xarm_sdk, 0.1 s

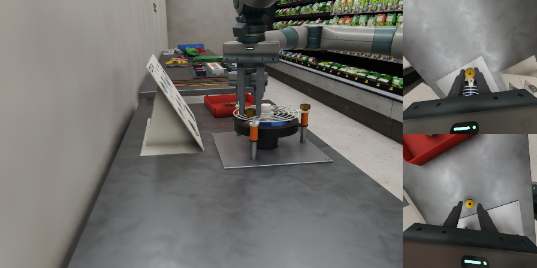R 653 -188 861, 0 0 -100, -99 11 0, 45. L 591 162 981, 0 0 -100, 100 1 0, 29. Camera 469 959 1189, 29 -90 -32, -96 -29 -3
right.set_servo_cartesian([653.4, -187.8, 860.6, -180.0, -0.1, -96.2])
right.set_gripper_position(299)
left.set_servo_cartesian([590.9, 161.6, 981.2, 179.8, -0.2, 90.4])
left.set_gripper_position(191)

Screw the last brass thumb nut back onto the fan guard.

right.set_servo_cartesian([653.5, -188.3, 854.6, -180.0, -0.1, -96.2])
left.set_servo_cartesian([590.7, 152.2, 984.3, 179.9, -0.2, 91.4])
left.set_gripper_position(125)
